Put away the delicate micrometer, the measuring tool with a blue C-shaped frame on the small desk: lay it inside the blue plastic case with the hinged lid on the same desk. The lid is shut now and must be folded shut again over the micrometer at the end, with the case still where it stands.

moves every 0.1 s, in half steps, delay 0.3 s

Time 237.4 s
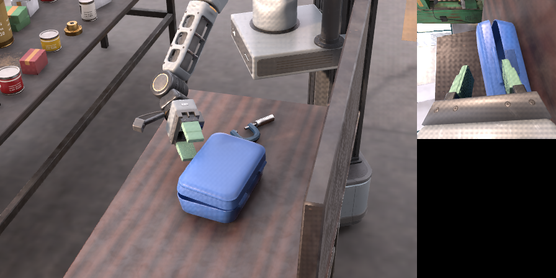C536 R487707531529526408475595519054e509647638

R511476496507500517500
R512468495510500522500
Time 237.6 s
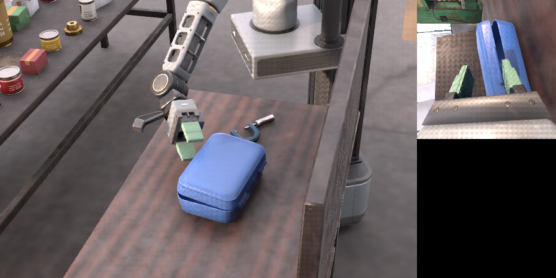C536 R487706531529527408474594520054e509646638

R515462492513500528500
R519458490515500532500
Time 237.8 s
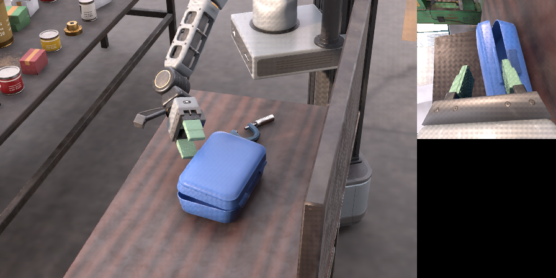C536 R488703530526533409466591523054e510643638

R523460489516500536500
R526460488516500536500
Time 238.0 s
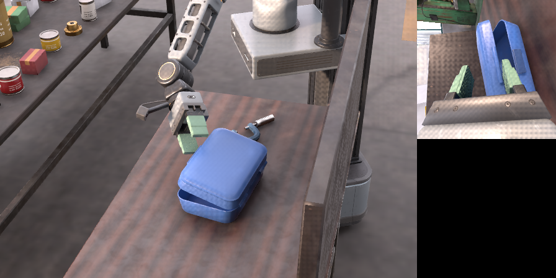C536 R490699529522540411456586528054e513638639

R528462487516500536500
R530466487518500534500
